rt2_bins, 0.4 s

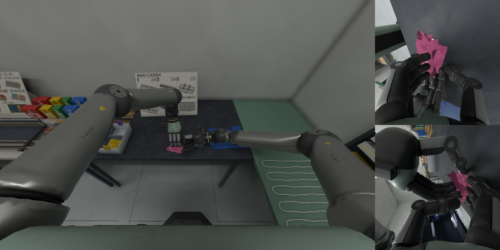R 530 44 833, 0 98 -22, 0 -22 -98, 19, tips 0 27 111, 23 65 147, 0 64 147, -23 64 147. L 551 58 786, -39 -13 -91, 92 -15 -37, 28, tips 0 23 144, 23 -22 146, 0 -23 146, -23 -23 147. Base. Head 0 49. Camera 134 -1 1429, 66 0 -75, 0 -100 0

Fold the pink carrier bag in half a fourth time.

0 128 128 128 128 128 128 214 128 128 128 128 129 127 128 128 128 128 128 128 137 128 129 110 94 134 182 128 129 128 128 128 128 128 128 128 128 128 128 128 128 128 128 128
